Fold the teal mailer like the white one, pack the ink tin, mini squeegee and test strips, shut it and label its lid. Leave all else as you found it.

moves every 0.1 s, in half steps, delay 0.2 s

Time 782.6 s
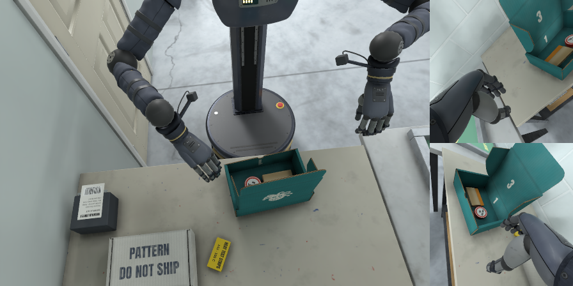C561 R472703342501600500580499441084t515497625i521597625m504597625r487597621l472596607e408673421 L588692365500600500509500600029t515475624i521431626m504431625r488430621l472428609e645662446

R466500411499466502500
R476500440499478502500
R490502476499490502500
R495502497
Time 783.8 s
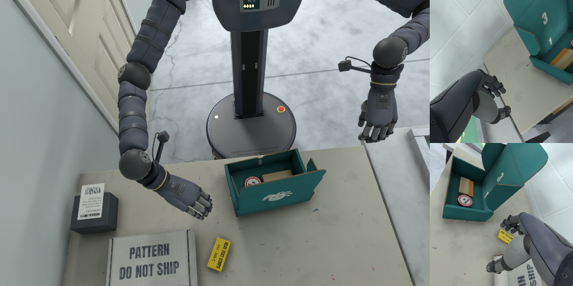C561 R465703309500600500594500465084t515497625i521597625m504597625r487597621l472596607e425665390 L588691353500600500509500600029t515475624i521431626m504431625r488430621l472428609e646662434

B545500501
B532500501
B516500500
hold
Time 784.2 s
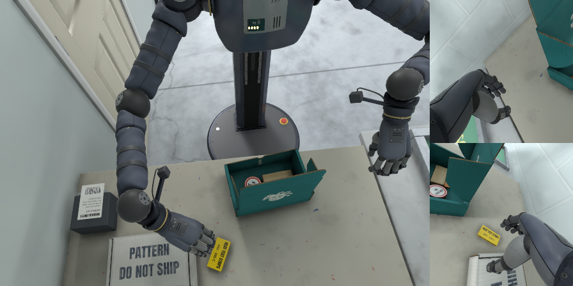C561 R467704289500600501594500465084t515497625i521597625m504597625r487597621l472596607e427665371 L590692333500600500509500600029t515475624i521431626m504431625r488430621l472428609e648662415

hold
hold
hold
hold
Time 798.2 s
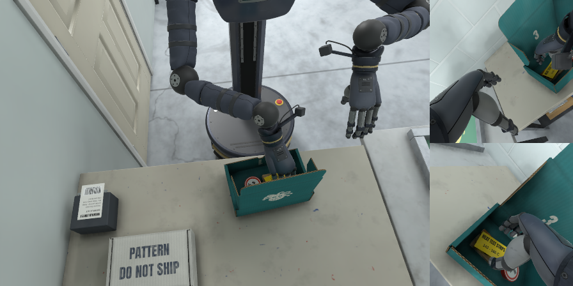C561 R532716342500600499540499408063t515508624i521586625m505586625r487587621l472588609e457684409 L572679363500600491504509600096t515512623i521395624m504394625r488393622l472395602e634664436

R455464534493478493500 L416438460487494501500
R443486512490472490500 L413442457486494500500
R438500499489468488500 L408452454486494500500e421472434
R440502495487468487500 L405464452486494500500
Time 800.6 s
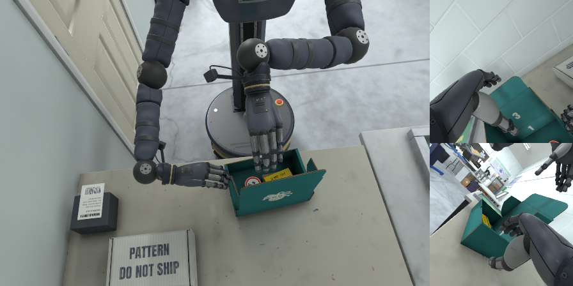C561 R481721335559580489581442510063t515508624i521586625m505586625r488587621l472588609e434677410 L510661331504593462491538592096t515512623i521395624m504394625r488393622l472395602e576652403

R500522500
Rm499498500 L501502498
Ri500496500
Ri500495501m500496501
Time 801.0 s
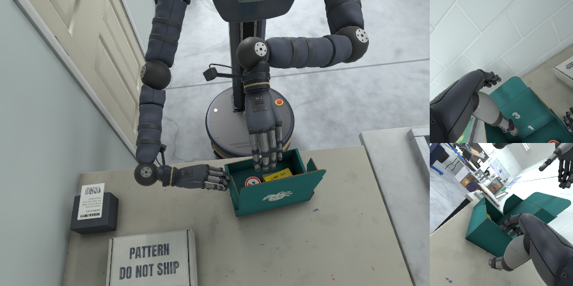C561 R480723335560579488580441510066t515508624i521589625m504589625r488587621l472588609e437676408 L510660332504593462491538592096t515512623i521395624m504394625r488393622l472395602e576652403

Rm500495501
Ri500494501m500494501
Ri500493500 L502502494
Rm500494500 L503502492
Ri501493500m500494500
Rm500494500
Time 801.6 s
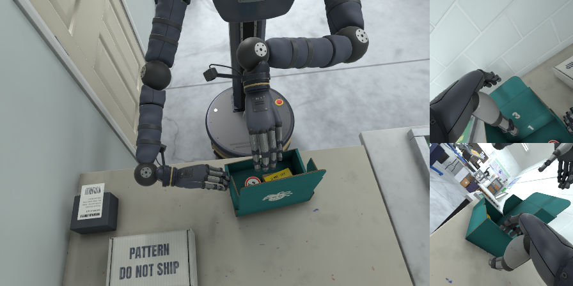C561 R481723335560579488580441510065t515508624i521588625m504588625r488587621l472588609e437676408 L510660331504593462491538592096t515512623i521395624m504394625r488393622l472395602e576652403

Rm500494500
Ri500493500m500493500
L505504479
Ri500492501 L511506445
L514508415e487472494
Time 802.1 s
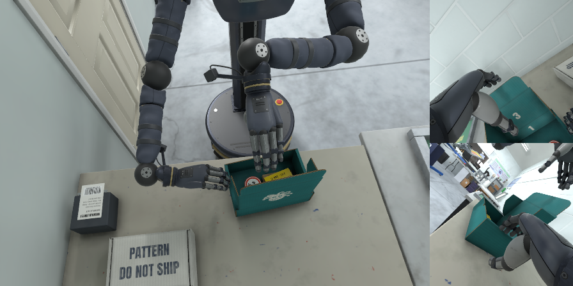C561 R481723335560579488580441510064t515508624i521587625m504587625r488587621l472588609e437676408 L511660330504593462491538592096t515512623i521395624m504394625r488393622l472395602e576652403

L517510405e488448489
L517518415497498501500e492442490
Ri501492500m500493500 L515538435493498500500e496466495
L510560456488500499500e501492498
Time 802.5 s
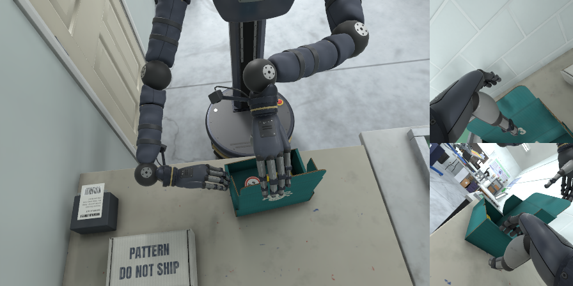C561 R481723335560579488580441510064t515508624i521587626m504587625r488587621l472588609e437676408 L514662314504593463491538592096t515512623i521395624m504394625r488393622l472395602e574646402

L506572470486500500500e505514503
L505564482481500499500e507540507
L502542494472500498500
L502520501463500497500
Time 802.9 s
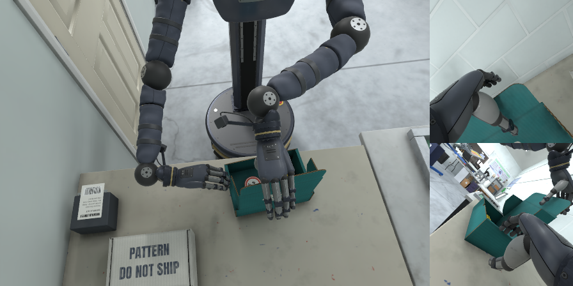C561 R481722335560579488580441510063t515508624i521586626m504586625r488587621l472588609e437676408 L516675306505588453491547588096t515512623i521395624m504394625r488393622l472395602e574646402

L499508504462500496500
L501506506462500496500
L498508506462500496500
L499510504462500496500
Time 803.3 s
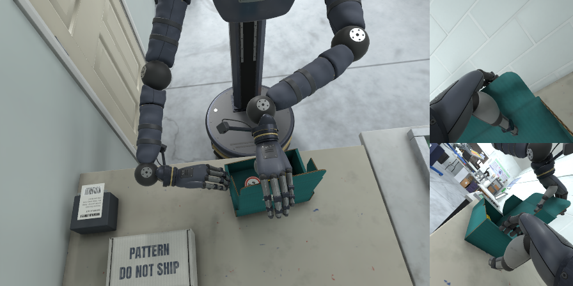C561 R481722335560579488580441510063t515508624i521586626m504586625r488587621l472588609e437676408 L516677306507572431492570571096t515512623i521395624m504394625r488393622l472395602e577653404

L499514504462500496500e494526508
L501520506462500496500e489526509
Ri500492499 L501526506461500497500e479534513
L500534510470500499500e479532513
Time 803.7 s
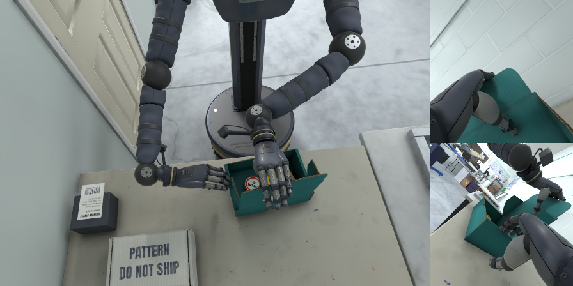C561 R481722335560579488580441510063t515508624i521586626m504586625r488587621l472588609e437676408 L516678308509549413495587549096t515513623i521394624m504394625r488393622l472395602e576659405

L501538516
Ri501493500 L502536518504498501500t500498501i499504502l499505503
L503524521522496503500t500499500l499505504
L504508519534496507500i499508503l498505503
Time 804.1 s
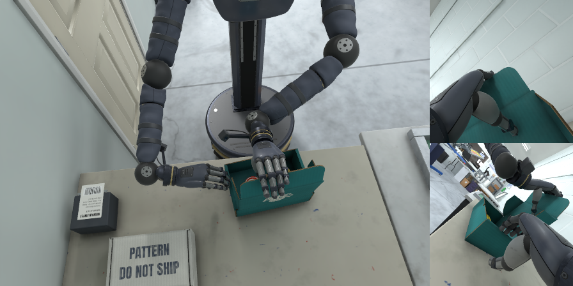C561 R481722335560579488580441510063t515508624i521586625m503585625r488587621l472588609e437676408 L515679311509537407497593536096t515513623i522390622m504394625r488393622l473391599e575662407

L504494519540498505500t500501500i499509503l499504503
L503492517540498505500e524476493
L503492509540498505500i499504501
Rm500495500 L501492503540498505500i500504501l499500500
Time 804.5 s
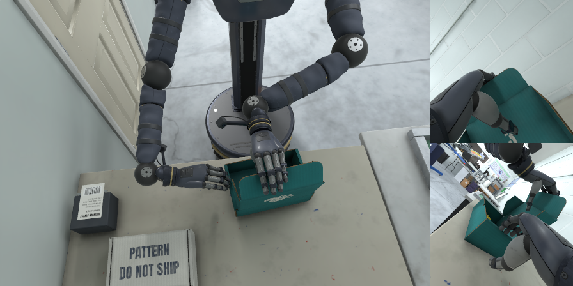C561 R481722335560579488580441510063t515508624i521586625m504586625r488587621l472588609e437676408 L515679317510558419494582557096t515512623i521396625m504394625r488393622l472397603e580662407

L499490502540498505500i500504501
Ri500493501 L499490502540500505500i500503501l500498499e498464489
L499490502540500505500i500503501l501498499e495458487
L499494497540498505500i500499500l501498499e488464489
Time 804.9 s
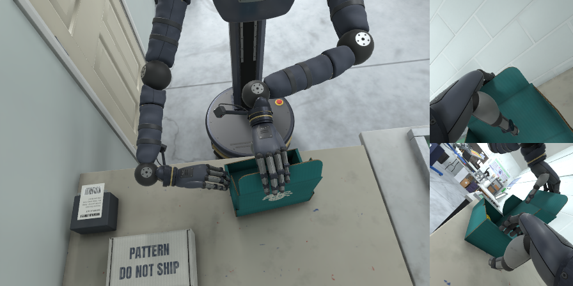C561 R481722335560579488580441510063t515508624i521586625m504586625r488587621l472588609e437676408 L515678320507581441489559580096t515512623i521400626m504394625r488393622l471397603e582654404

L497500493540498505500i500495499
L499504487538498504500i500493498
L500510486538498504500
L500520486537498506500
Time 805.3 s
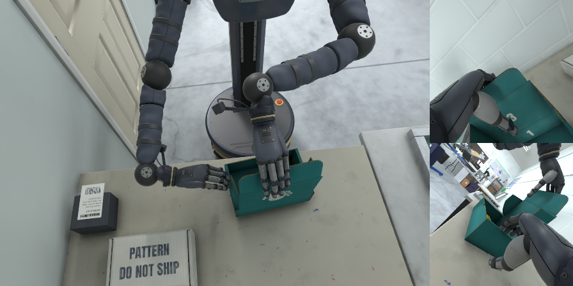C561 R481722335560579488580441510064t515508624i521586626m504586625r488587621l472588609e437676408 L515678321505594467486534593096t515512623i521396625m504394625r488393622l472396602e578648402

L502534487537498506500e465476495
L497538501531496504500e473474496
Ri500492500 L491528528519492504500e496472495
L483520554509492501500e518482498
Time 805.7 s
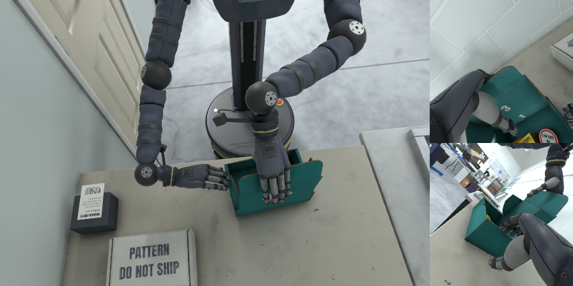C561 R481722335560579488580441510064t515508624i521586626m504586625r488587621l472588609e437676408 L515683320501600492483508598096t515512623i521396625m504394625r488393622l472396602e571644401

Ri500492499 L485512565
L484512569502498501500
L487516569
Rm500495500 L486522566500500500500
